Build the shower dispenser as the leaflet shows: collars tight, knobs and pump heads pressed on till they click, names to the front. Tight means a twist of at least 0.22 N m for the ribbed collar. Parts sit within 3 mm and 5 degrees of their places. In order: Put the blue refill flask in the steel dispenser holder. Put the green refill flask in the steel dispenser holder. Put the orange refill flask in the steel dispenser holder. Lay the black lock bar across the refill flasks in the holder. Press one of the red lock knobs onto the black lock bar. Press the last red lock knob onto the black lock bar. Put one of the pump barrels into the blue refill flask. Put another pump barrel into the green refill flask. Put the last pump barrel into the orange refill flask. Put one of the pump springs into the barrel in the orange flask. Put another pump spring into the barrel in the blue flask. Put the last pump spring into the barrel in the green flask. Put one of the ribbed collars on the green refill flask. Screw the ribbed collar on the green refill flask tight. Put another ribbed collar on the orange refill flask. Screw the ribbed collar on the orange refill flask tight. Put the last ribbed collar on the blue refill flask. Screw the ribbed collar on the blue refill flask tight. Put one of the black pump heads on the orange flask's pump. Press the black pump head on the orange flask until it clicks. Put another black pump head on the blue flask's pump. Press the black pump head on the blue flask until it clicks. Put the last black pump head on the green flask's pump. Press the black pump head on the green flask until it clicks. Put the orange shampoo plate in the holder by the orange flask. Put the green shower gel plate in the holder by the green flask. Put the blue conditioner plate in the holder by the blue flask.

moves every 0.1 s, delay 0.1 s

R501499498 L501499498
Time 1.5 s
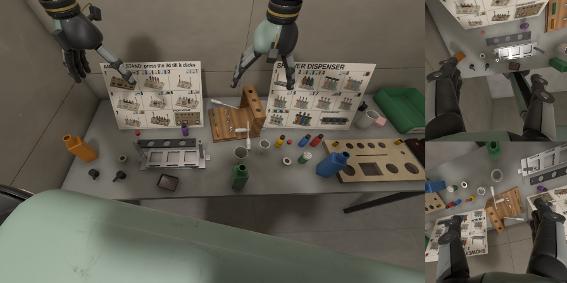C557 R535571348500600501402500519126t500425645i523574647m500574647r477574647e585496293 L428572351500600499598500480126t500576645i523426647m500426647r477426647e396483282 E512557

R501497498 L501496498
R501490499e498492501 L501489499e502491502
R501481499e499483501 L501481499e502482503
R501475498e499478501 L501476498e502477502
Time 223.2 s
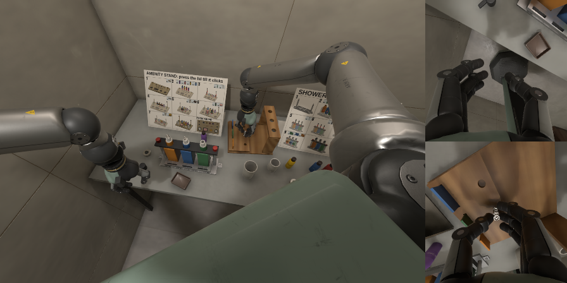C554 R543669389508600497591492459008t500488644i523509645m500513647r477512646e578554346 L435641306500600500597500522030t500525645i523470647m500478647r477470646e384531268 E474555

Rt500506498m500492497
Ri500499500
hold
hold
R499487498
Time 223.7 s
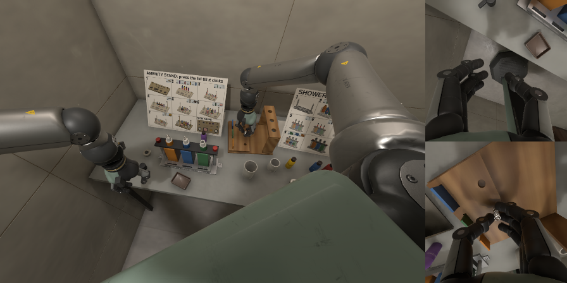C554 R543669389508600497591492459007t500489644i523507645m500514647r477510645e578554346 L435641306500600500597500522030t500525645i523470647m500478647r477470646e384531268 E474555

R498473497
R491463492500500501500
R484459485501500502500
R476459479501500503500
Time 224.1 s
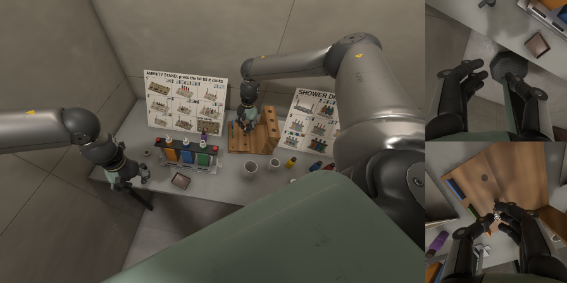C555 R540655386506600498591494459007t500489644i523507645m500514647r477510645e583547344 L435641306500600500597500522030t500525645i523470647m500478647r477470646e384531268 E474555

R471463475501500504500
R467467473502500504500e503485498
R466469472502500504500e499486499
R465470471501500504500e495488501
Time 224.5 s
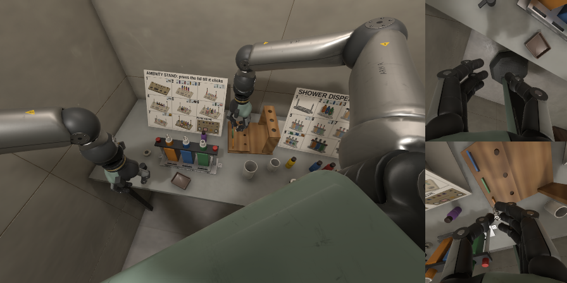C554 R526640375500600501591501459007t500489644i523507645m500514647r477510645e586539343 L434640306500600500597500522030t500525645i523470647m500478647r477470646e384530268 E474555

R465470471501501504500
R465470471501501504500
R466471470501500505500
R466471471502500505500e486479501
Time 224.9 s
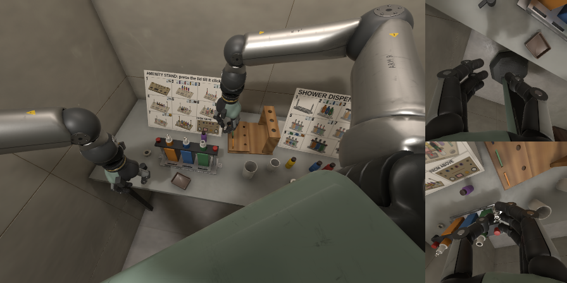C554 R511628363493600503591508459007t500489644i523507645m500514647r477510645e584536343 L435641306500600500597500522030t500525645i523470647m500478647r477470646e384531268 E474555

R466473471502500504500e482476502
R465479471502500504500e480486504
R467487472501500504500e480494505
R478500481501500503500t500505498m500491496e484499504
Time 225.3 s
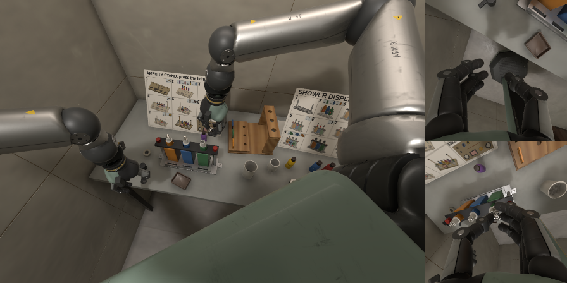C554 R496619351487599506590514459007t500489644i523507645m500514647r477510645e576528345 L435641306500600500597500522030t500525645i523470647m500478647r477470646e384531268 E474555

R489509490
R496509495500500501500
R499505498
hold
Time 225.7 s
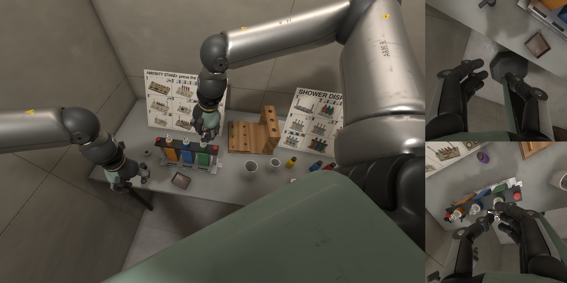C554 R493622348485599507590516459007t500489644i523507645m500513647r477510645e573529345 L435641306500600500597500522030t500525645i523470647m500478647r477470646e384531268 E474555

R500500498
hold
hold
R500498499499500499500
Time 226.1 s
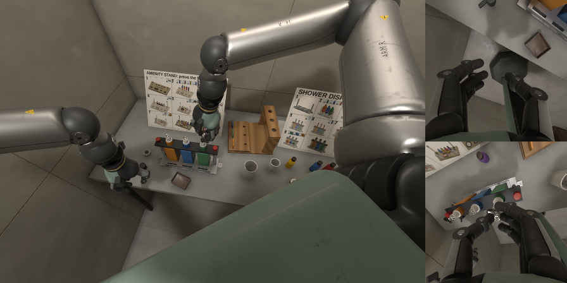C554 R493622348485599507590516459007t500489644i523507645m500513646r477510645e573529345 L435641306500600500597500522030t500525645i523470647m500478647r477470646e384531268 E474555

R501498500499500498500
R500501500500500498500
R500505500
R501506499
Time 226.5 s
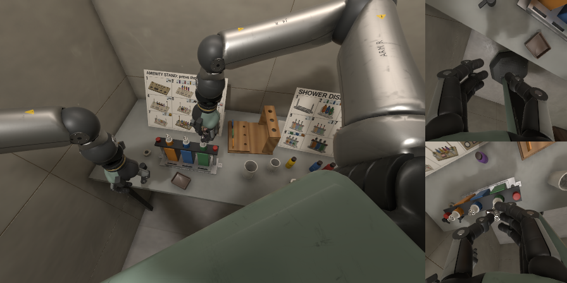C554 R493623348488599506590514459007t500489644i523507645m500513646r477510645e571529346 L435641306500600500597500522030t500525645i523470647m500478647r477470646e384531268 E474555

R501504498
R502502498
R503501498
R502501498500500499500
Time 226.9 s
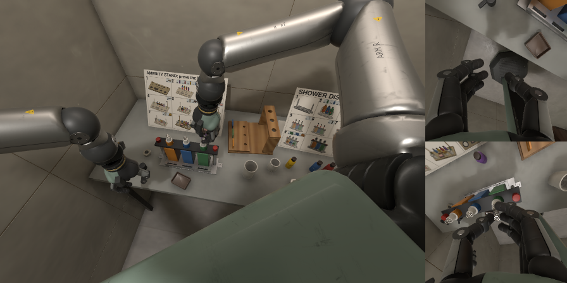C554 R493624348488599506590514459007t500489644i523507645m500513646r477510645e572530346 L435641306500600500597500522030t500525645i523470647m500478647r477470646e384531268 E474555

R501501498499500498500
R498501500497500494500
R495501501496500491500e468490503
R494503502495500490500e461485501
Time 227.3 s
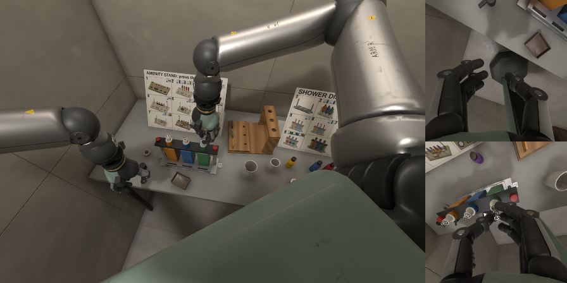C554 R493626348496600502591505458007t500489644i523507645m500513646r477510645e564528347 L434641306500600500597500522030t500525645i523470647m500478647r477470646e384531268 E474555

R494504502496500490500
R495506501497500491500
R497508500497500493500
R499509500
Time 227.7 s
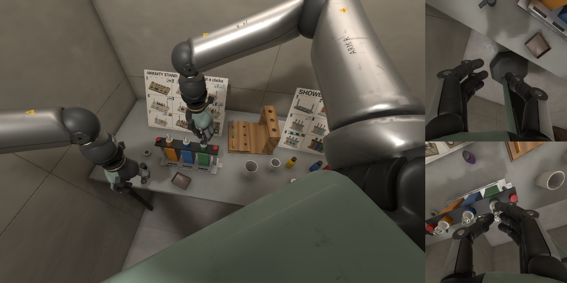C554 R491628349509600497590490459007t500489644i523507645m500513646r477510645e552527347 L435641306500600500597500522030t500525645i523470647m500478647r477470646e384531268 E474555

R501508499500500499500
R501504499
R501501499t500504499m500490496
R500500499
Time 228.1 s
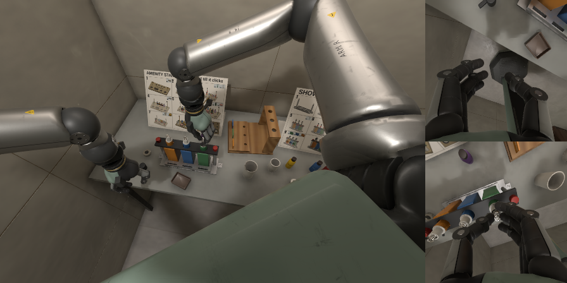C554 R491631349510599496590489459007t500489644i523507645m500513646r477510645e550528347 L435641306500600500597500522030t500525645i523470647m500478647r477470646e384531268 E474555

hold
hold
hold
hold
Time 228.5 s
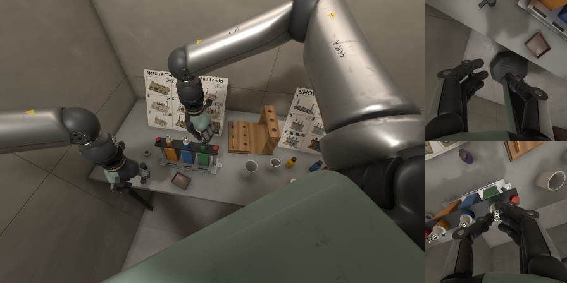C554 R491631349510599496590490459007t500488645i523507645m500513646r477510645e550528347 L435641306500600500597500522030t500525645i523470647m500478647r477470646e384531268 E474555

hold
R501500499
R502500499
hold
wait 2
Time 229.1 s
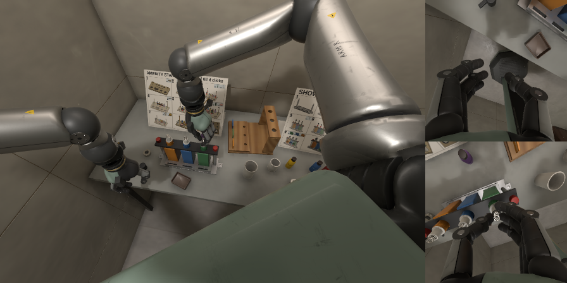C554 R491631349510599496590490459007t500488645i523507645m500513646r477510645e551528347 L435641306500600500597500522030t500525645i523470647m500478647r477470646e384531268 E474555

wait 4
Rt500504499m500494498
Rt500501500m500499500
Rt500499500m500501500r500501500
Ri500501500
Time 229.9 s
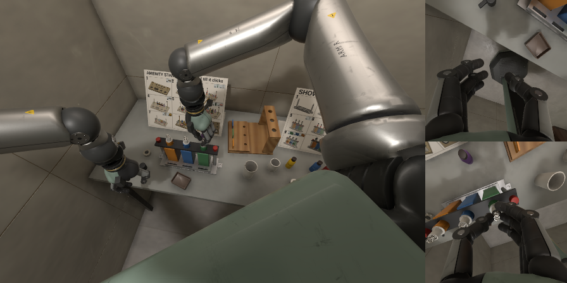C554 R491631349510599496590490459009t500487645i523507645m500514647r477510645e551528347 L435641306500600500597500522030t500525645i523470647m500478647r477470646e384531268 E474555

Rt500499499i500502500m500500499r500502500
Rt500498500m500501500r500502500
Rt500496500i500505500m500504500r500504500
Rt500494500i500508501m500505500r500505501
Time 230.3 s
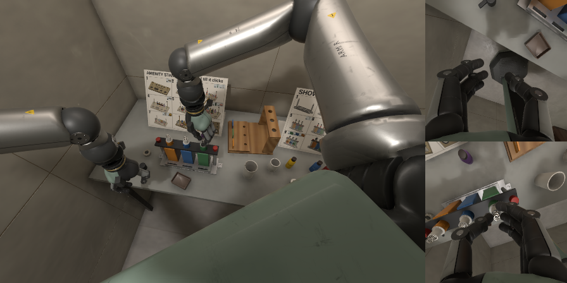C554 R491631349510599496590490459013t500485645i523509645m500516647r477512645e551528347 L435641306500600500597500522030t500525645i523470647m500478647r477470646e384531268 E474555

Ri500508501m500503500r500505501
Ri500506501m500501500
Ri500503501m500499500r500502501
Ri500502501r500502501
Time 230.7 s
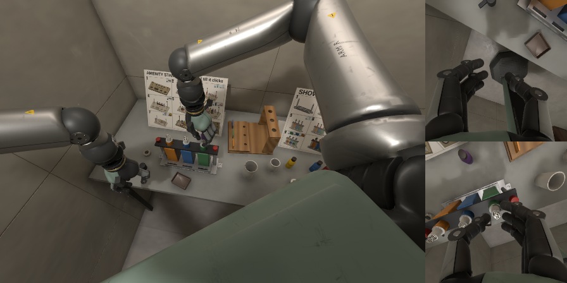C554 R491631349510599496590490459020t500480645i523518647m500518646r477517646e551528347 L435641306500600500597500522030t500525645i523470647m500478647r477470646e384531268 E474555

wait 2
R502487500500500501500
R504475501501500503500
R508474502503500507500
R511479503503500508500
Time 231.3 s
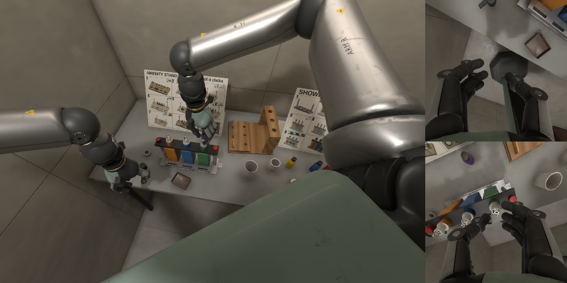C554 R492625350506600498591493459020t500480645i523518647m500518646r477518646e558525346 L435641306500600500597500522030t500525645i523470647m500478647r477470646e384531268 E474555

R508487502502500506500
hold
hold
hold
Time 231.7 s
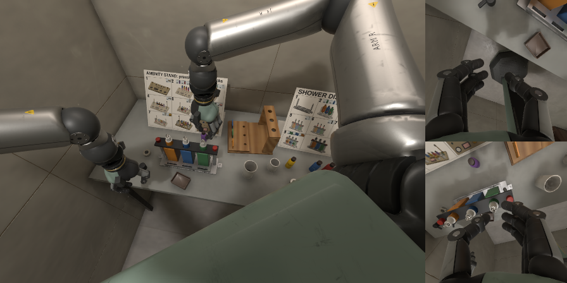C554 R494620351499600500591501458020t500480645i523518647m500518646r477518646e564524346 L434641306500600500597500522030t500525645i523470647m500478647r477470646e383531268 E474555

hold
hold
B499500496
R501499499 B498502485
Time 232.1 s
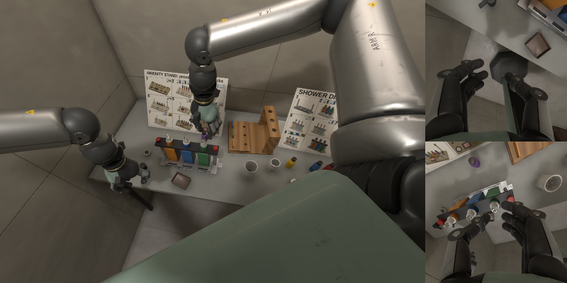C554 R494621351499600500591501458020t500480645i523518647m500518646r477518646e565524345 L435641306500600500597500522030t500525645i523470647m500478647r477470646e384531268 E474555

B496505469
B493508454
B492510443
B491511434
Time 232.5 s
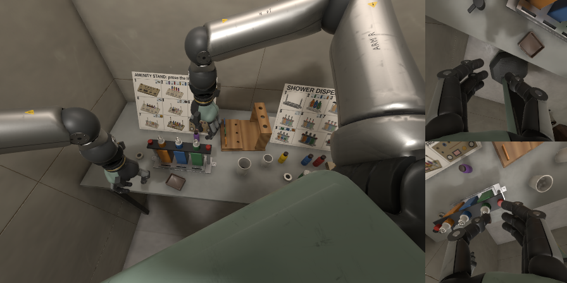C555 R495621351500600500591500458020t500480645i523518647m500518646r477518646e567524343 L435641305500600500597500522030t500525645i523470647m500478647r477470646e385531270 E474555

B490511431
B490511432
B491511437
B493509447
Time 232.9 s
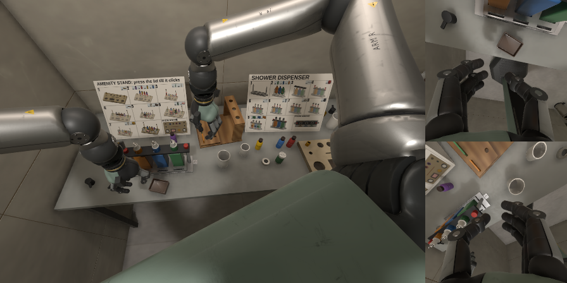C554 R494620351499600500591501458020t500480645i523518647m500518646r477518646e566524344 L434641306500600500597500522030t500525645i523470647m500478647r477470646e384531270 E474555

B495506459
B497504474
hold
hold
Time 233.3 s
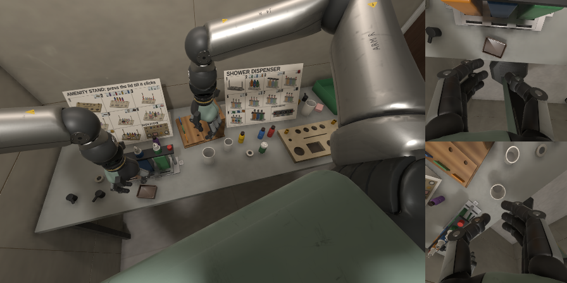C554 R494621351499600500591501458020t500480645i523518647m500518646r477518646e564524346 L434641306500600500597500522030t500525645i523470647m500478647r477470646e384531268 E474555

R501500499500501500500i500501500m500501500r500501500 L499498498 B500500500
R509506500500505500500t500496500i500504500m500504500r500504500 L498492492
R518513501500510500500t500492500i500508500m500508500r500508500 L496484485
R527520504500516500500t500490500i500510500m500510500r500510500 L492476479
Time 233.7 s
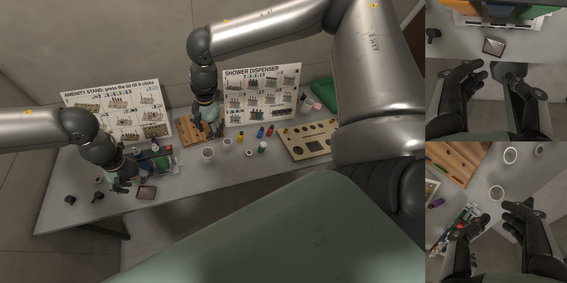C555 R497623351499600500589500454024t500479645i523520647m500520646r477520647e568526345 L434639304500600500597500523030t500525645i523470647m500478647r477470646e382528265 E474555

R533526506500520500500t500488500i500511500m500511500r500511500 L490471474
R537529506500522500500t500490500i500509500m500510500r500509500 L490470473
R538530506500523500500i500506500r500506500 L490473476
R538531507500524500500 L493479481
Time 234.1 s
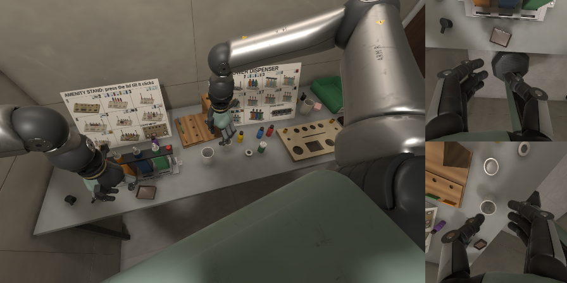C554 R511635355499600500571500429047t500467645i523532647m500532647r477532647e580535344 L429627293500600501597500522030t500525645i523470647m500478647r477470646e376522252 E474555

R538531507501524499500m500501500e525517493 L495486487
R537530507501523499500e524516492 L497492493
R538531507500523500500e525516490 L498496496
R538531507500523500500e523518490 Le501497500
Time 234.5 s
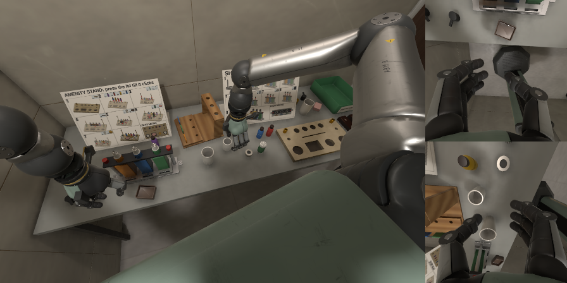C554 R528648359500600500541500409051t500465645i523533647m500534646r477533647e592542341 L427621289500600501597500522030t500525645i523470647m500478647r477470646e374520248 E474555

R536530507500522500500e522523489 L501499498
R534530506500521500500e518522490
R530529505501519500500
R518522503501511500500
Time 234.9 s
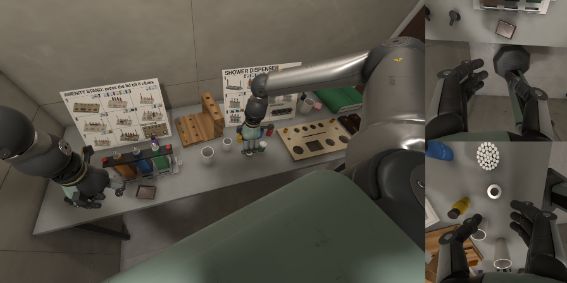C554 R543662362500600499509499400052t500465645i523533647m500534646r477534647e601550336 L427620288500600500597500522030t500525645i523470647m500478647r477470646e374518248 E474555

R507517500500504500500 L499500499
R501510500
R500504499501501499500
hold
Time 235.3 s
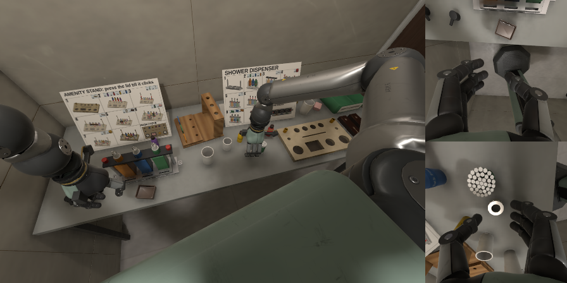C554 R547669363500600500502500400052t500465645i523533647m500534646r477534647e600553336 L427621289500600500597500522030t500525645i523470647m500478647r477470646e374518248 E474555

hold
R500499499
hold
hold
hold
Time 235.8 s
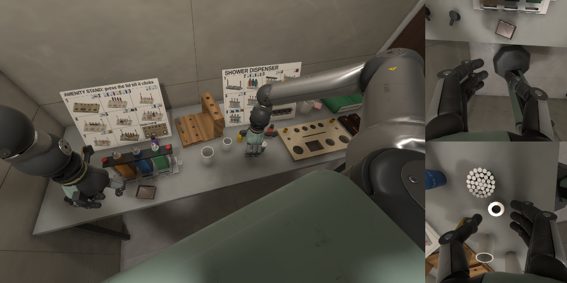C554 R547669363500600500501500400052t500465645i523533647m500534646r477534647e600553336 L427621289500600500597500522030t500525645i523470647m500478647r477470646e374518248 E474555

R499499499
R498499499
hold
hold
hold
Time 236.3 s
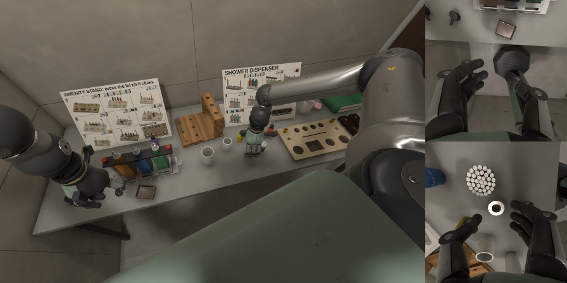C554 R546669363500600500501500400052t500465645i523533647m500534646r477534647e600553336 L427621289500600500597500522030t500525645i523470647m500478647r477470646e374518248 E474555

R501508499
R501517499
R501519499
R500516500500499501500
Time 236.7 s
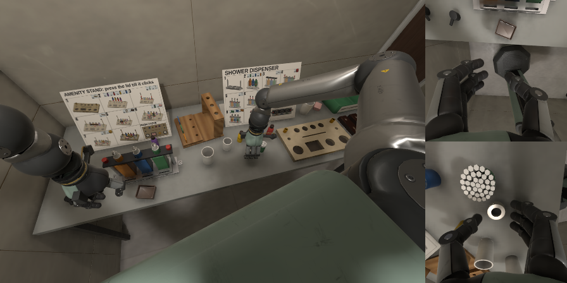C554 R547675363500600500501500400052t500465645i523533647m500534646r477534647e598556337 L427621289500600500597500522030t500525645i523470647m500478647r477470646e374518248 E474555

R500509499
hold
hold
hold
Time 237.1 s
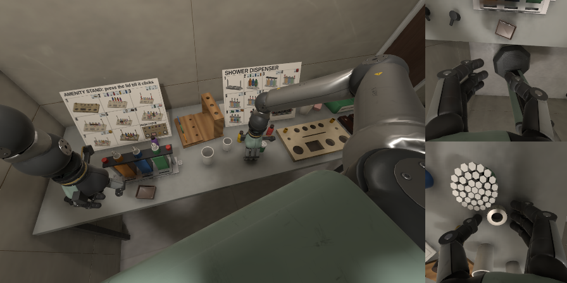C554 R547678363499600500502500400052t500465645i523533647m500534646r477534647e598557337 L427621289500600500597500522030t500525645i523470647m500478647r477470646e374518248 E474555

Rt500502500i500498500m500498500r500498500
Rt500505500i500495500m500495500r500495500
Ri500495500
Rt500505500i500495500m500495500r500495500
Rt500505500i500494500m500495500r500495500
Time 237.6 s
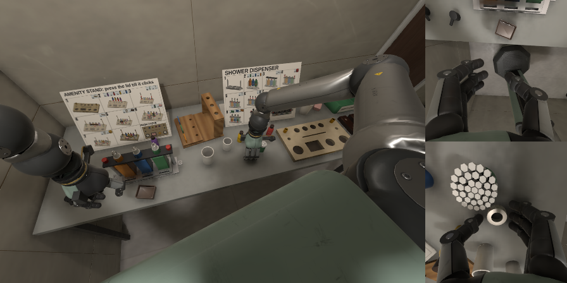C554 R547678363499600500502500400044t500468645i523529647m500530647r477530647e598557337 L427621289500600500597500522030t500525645i523470647m500478647r477470646e374518248 E474555

Rt500505500i500495500m500495500r500495500
Rt500505500i500495500m500495500r500495500
Rt500505500i500494500m500495500r500495500
Rt500502500i500494500m500495500r500495500
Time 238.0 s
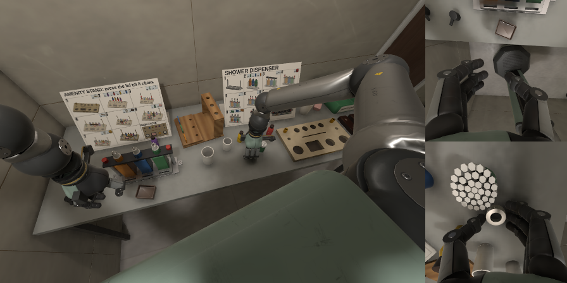C554 R547678363499600500502500400034t500473645i523523647m500525647r477524647e598557337 L427621289500600500597500522030t500525645i523470647m500478647r477470646e374518248 E474555

Rt500499500i500494500m500500499r500495500
Ri500494500r500495500
Ri500494500r500495500
Ri500494500r500495500
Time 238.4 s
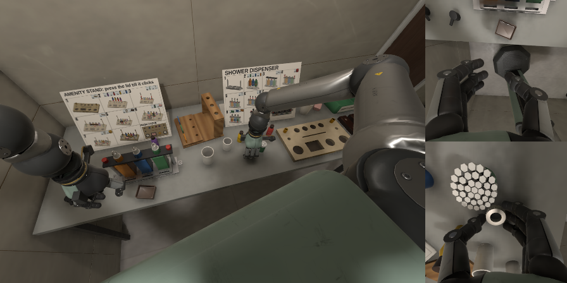C554 R547677363499600500502500400035t500473645i523516647m500525646r477518647e598557337 L427621289500600500597500522030t500525645i523470647m500478647r477470646e374518248 E474555

Ri500494500m500501501r500495500
Ri500494500r500495500
Ri500494500r500495500
Ri500493499r500495500
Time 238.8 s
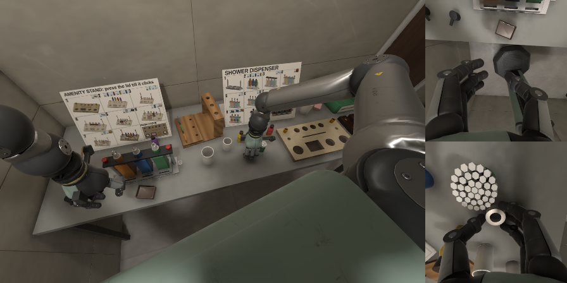C554 R547678363499600500502500400036t500472645i523511648m500526647r477512647e598557337 L427621289500600500597500522030t500525645i523470647m500478647r477470646e374518248 E474555

Rr500495500
Rr500495500
Rt500503499m500498499r500499499
Rt500510497i500494497m500495498r500497498
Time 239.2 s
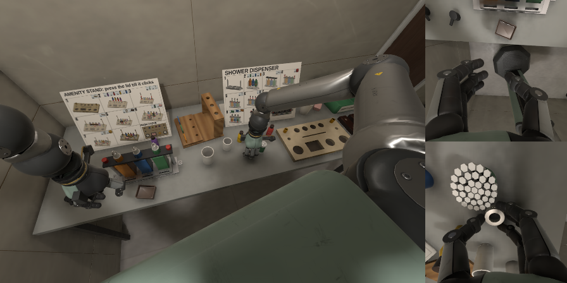C554 R547678363499600500502500400037t500471645i523508648m500526647r477507647e598557337 L427621289500600500597500522030t500525645i523470647m500478647r477470646e374518248 E474555

Rt500516495i500491496m500492498r500495497
hold
Rt500511497m500495499r500497498
Rr500498500
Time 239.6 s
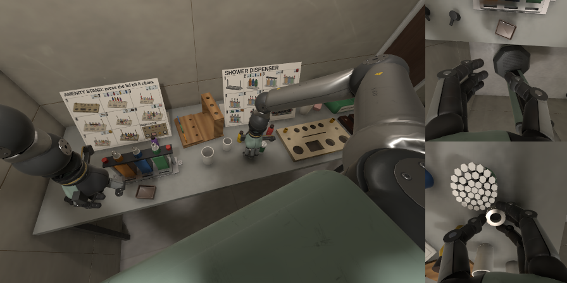C554 R547678363499600500502500400031t500475644i523508647m500524646r477505645e598557337 L427621289500600500597500522030t500525645i523470647m500478647r477470646e374518248 E474555

Rr500499500
Rt500510498
R499497498
R499487498
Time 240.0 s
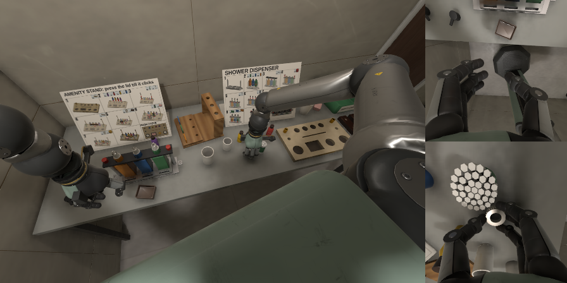C554 R547677363499600500502500400032t500474644i523508647m500524646r477505645e598557337 L427621289500600500597500522030t500525645i523470647m500478647r477470646e374518248 E474555

R499475499
R492465498500494500500
R484458496500487500500e497481503
R472459495500479500500t500512497i500490496m500493499r500498499e487480509
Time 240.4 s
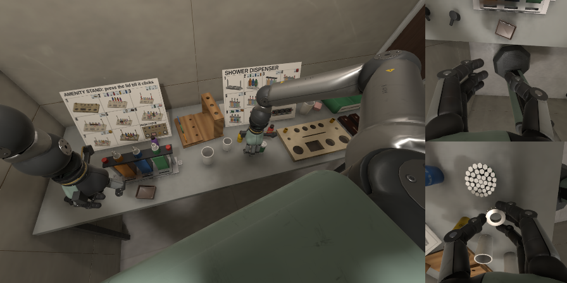C554 R544666363499600500508500400032t500474645i523508647m500524646r477505645e600551336 L427621289500600500597500522030t500525645i523470647m500478647r477470646e374518248 E474555

R464465493500473499500t500513495i500489495m500493498r500497498e479483514
R460472492500469499500t500515495m500492498r500496498e470485516
R458477491500467500500t500510497i500491496m500494499r500499500e467486516
R458481491500467500500t500509497
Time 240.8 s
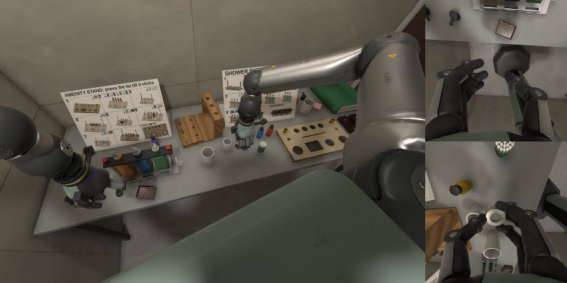C554 R529652360500600500548500412031t500475644i523508647m500523646r477505645e589544342 L427621289500600500597500522030t500525645i523470647m500478647r477470646e374519248 E474555

R459483491499467500500
R459483492500467500500
R459483492500468501500t500510497i500490496m500493498
R459483491500468500500
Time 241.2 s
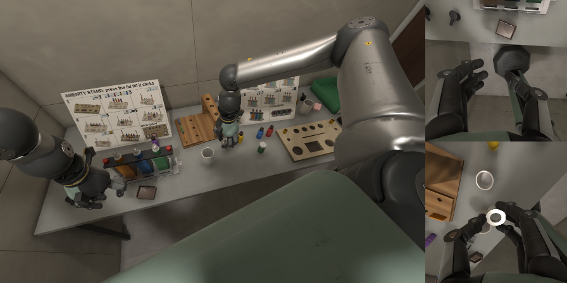C554 R511646356500600500585500447031t500474644i523508647m500524646r477505646e574540347 L427622289500600500597500522030t500525645i523470647m500478647r477470646e374519248 E474555

R458483491500467500500i500491496m500494498
R458483492500467500500e457484503
R459483492500468501500i500490496
R459483492500468501500t500512497m500493498r500498499
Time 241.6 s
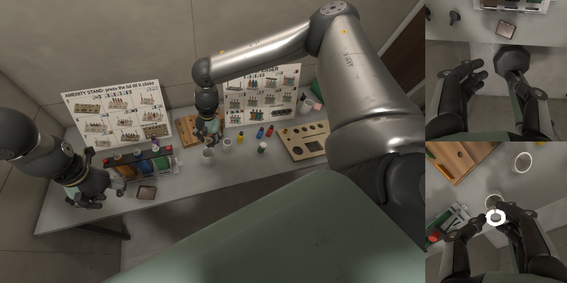C554 R492638353500600500600500494031t500474644i523508647m500523646r477505646e557533348 L427621289500600500597500522030t500525645i523470647m500478647r477470646e374519248 E474555

R460483492500468500500t500514496i500489495m500492498r500497499
R459483492500467500500i500488495
R459484492500467501500m500491498
R459483492500467501500
